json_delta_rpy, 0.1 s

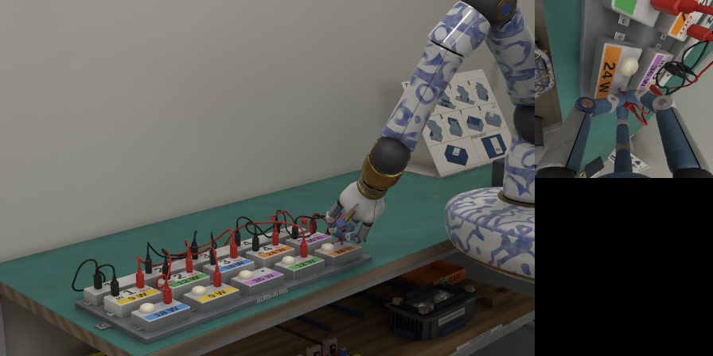R 317 313 61, 60 -18 -78, 75 -19 63, 3, tips 0 -6 144, 11 4 145, -11 4 145. Base. Camera -797 1572 599, 71 -66 -24, -69 -73 -2

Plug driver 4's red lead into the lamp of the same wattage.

{"arm": {"position": {"x": 0.1, "y": 0.0, "z": -3.6}, "grip": 0.06, "middle": {"middle_x": 0.9, "middle_y": 0.2, "middle_z": 0.0}}}
